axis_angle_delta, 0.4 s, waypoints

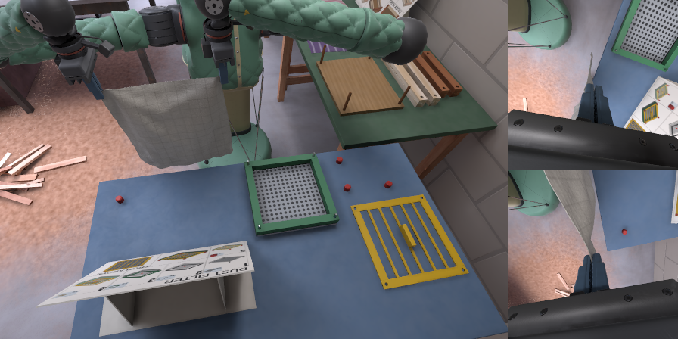R 533 -372 349, 0 0 -100, 100 -1 0, 2. L 533 -36 356, 0 0 -100, 100 9 0, 2. Base. Camera 1159 -60 833, -54 10 -83, 17 99 0

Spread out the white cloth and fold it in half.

right position: 0.0 0.0 0.0; rotation: 0.14 0.24 0.96 0.1; gripper: 0.0
left position: 0.0 0.0 0.0; gripper: 0.0
base: 0.0 0.0 0.0
